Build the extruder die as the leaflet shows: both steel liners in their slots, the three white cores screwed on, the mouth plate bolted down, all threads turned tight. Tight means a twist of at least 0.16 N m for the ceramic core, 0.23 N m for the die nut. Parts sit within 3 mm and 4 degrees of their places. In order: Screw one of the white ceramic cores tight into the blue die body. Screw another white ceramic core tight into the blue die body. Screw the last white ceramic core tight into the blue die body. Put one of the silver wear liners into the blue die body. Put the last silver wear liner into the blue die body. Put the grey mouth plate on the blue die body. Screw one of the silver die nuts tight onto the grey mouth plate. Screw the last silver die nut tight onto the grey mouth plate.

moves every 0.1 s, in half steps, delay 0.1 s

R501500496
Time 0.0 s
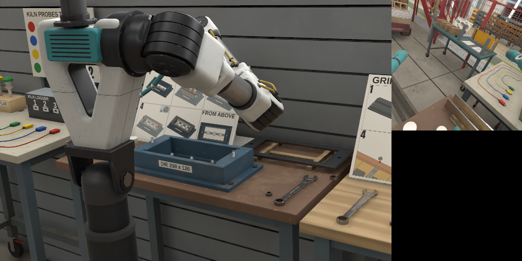C517 R436583670404528498502513599175t500404700i583548700m417548700e536593588

B499504500
B497514500
B495528500
B493542500
B490553500
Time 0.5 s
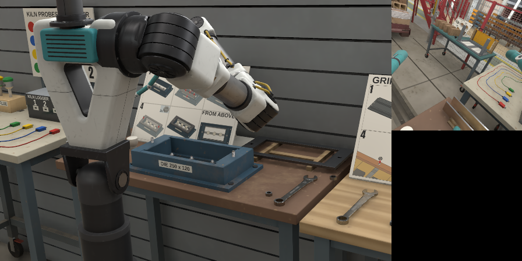C517 R428582672404527498502513599175t500404700i583548700m417548700e526592592

B489560500
B488562500
B489559500
B489554500
B491546500
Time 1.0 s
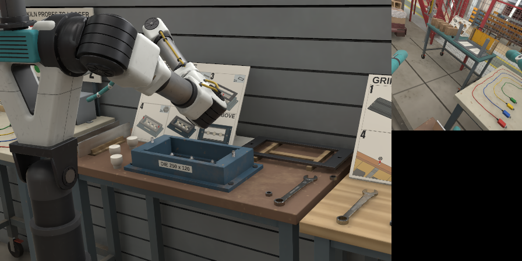C517 R394583683404528498502514599175t500404700i583548700m417548700e495592601

B493535500
B496523500
hold
hold
hold
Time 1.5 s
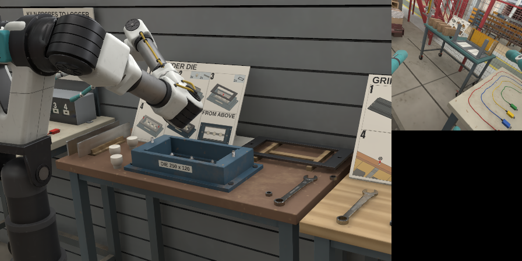C517 R386583686404528498502514599175t500404700i583548700m417548700e487593603

hold
hold
R500502498502500498500
R520504488517494493500t500506500i495497500m505497500
R546510475536488485500t500512500i490494500m510494500
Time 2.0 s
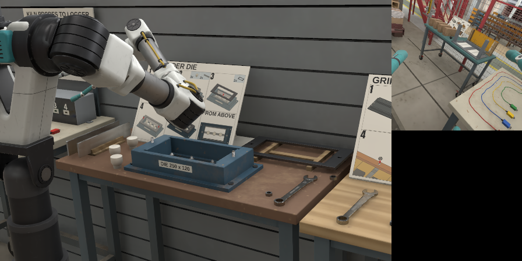C517 R387583685404529498501512599175t500406700i582547700m418547700e487593603

R578516462558478474500t500512500i490494500m510494500
R601522452575470467500t500511500i491495500m509495500
R618524444586458461500t500511500i490495500m510495500
R625526441588450458500t500511500i491495500m509495500
R627528441587444457500t500511500i491494500m509495500
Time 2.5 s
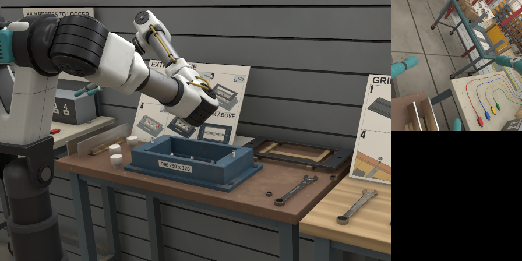C517 R407589677414551498477464590134t500427700i564537700m436537700e498589596

R627530439583438457500t500511500i491494500m509494500
R627530439581432456500t500511500i490495500m509494500
R627530439575426455500t500511500i490495500m510494500
R627530441571422456500t500511500i490494500m510495500e558448462
R625530441565418455500t500511500i490494500m510495500e563436457
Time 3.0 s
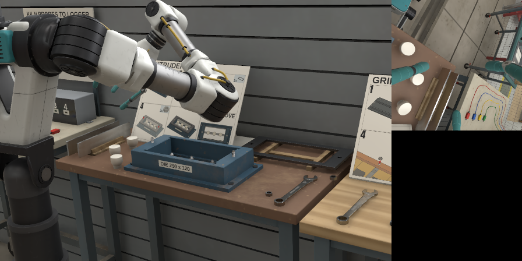C517 R434597665435576499429440538098t500446700i548528700m451528700e510583586

R627530441561414456500t500512500i490494500m510494500e568422450
R625532439554410455500t500512500i490494500m510494500e558430450
R625532439548406456500t500510500i490494500m510494500e553430447
R623534439542404455500i495498500m504497500e545440446
R625534439536400454500i496498500m504497500e540436445
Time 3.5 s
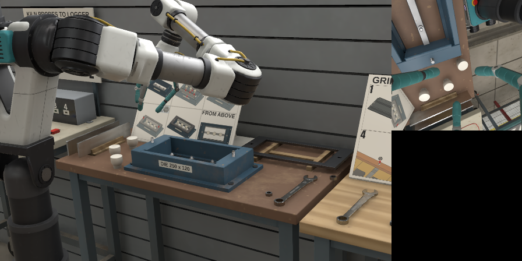C517 R461605653463593499413465466064t500463700i534519700m466520700e523569572

R623536439530400455500t500506499i493496499m507496499e532448447
R619534440522402457500t500501500i498499500m502499500
R611532444514406458500t500499500
R593526453510422466500m498501500
R570520464505440473500
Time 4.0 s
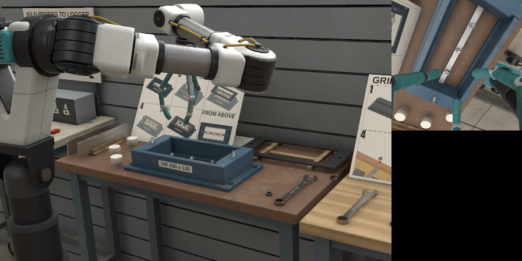C517 R487612642493600500449496414059t500464700i531518700m468518700e530561558

R542514477503464483500
hold
R507502495499492496500
hold
hold
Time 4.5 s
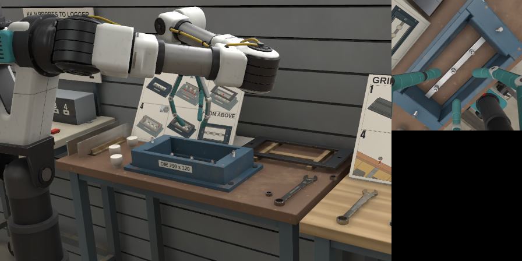C517 R493614639500600500464500407059t500464700i531518700m468518699e530561555

hold
R490482500500498500500t500505500i496497500m504498500e500484520
R476468503500492500500t500510498i487492497m512493498e500468533
R443478511502478500500t500502500i498499500m501500500e493480550
R412504517500464500500t500499501i502501501m499501501e482498575
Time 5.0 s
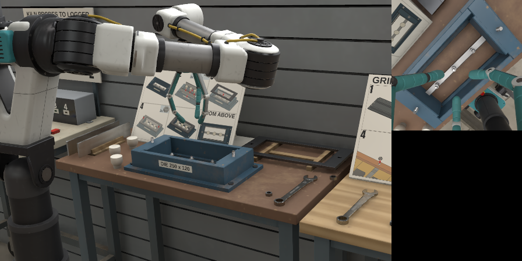C517 R489610640501600500468500405042t500471699i523513698m476514698e530557558

R388528524500452502500m497502501e474508589
R377540528500448502500e468504598
R375542526500446502500e462512599
R373544527500446500500e453520605
R372546525500448500500
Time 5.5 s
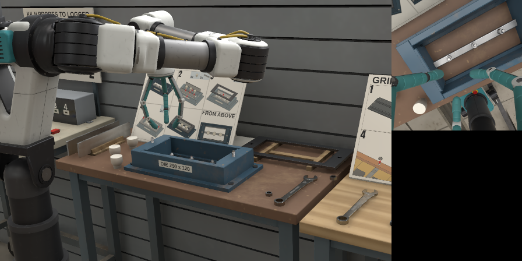C517 R465617646500600500503499400050t500468700i527516700m473516699e525559575

R373546527500448500500
R375544526502448502500
R375546526502448502500
R382550523502450502500
R394554521500454502500
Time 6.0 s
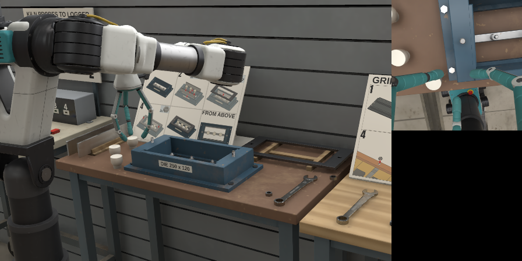C517 R439627652501600500539499408050t500468700i527516700m473516699e512566595

R425556515500468502500
R456554506500482502500
R484538501502492502500
hold
hold
